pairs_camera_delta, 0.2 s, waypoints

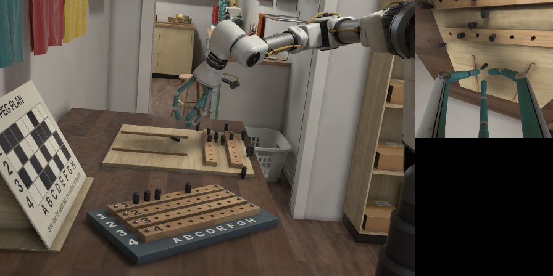R -66 -56 1521, -43 74 51, -48 30 -83, 25, tips 0 -19 200, 17 9 199, -17 9 199. Base. Camera 453, 9 -96 -27

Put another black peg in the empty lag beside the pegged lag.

position x=-6 y=+2 z=+5 rotation rx=+7.6 ry=-10.0 rz=-4.5 grip=+1 thumb thumb_x=+0 thumb_y=+0 thumb_z=+0 index index_x=+0 index_y=+0 index_z=+0 middle middle_x=+0 middle_y=+0 middle_z=+0 | base forward=+0 left=+0 turn_left=+0.0
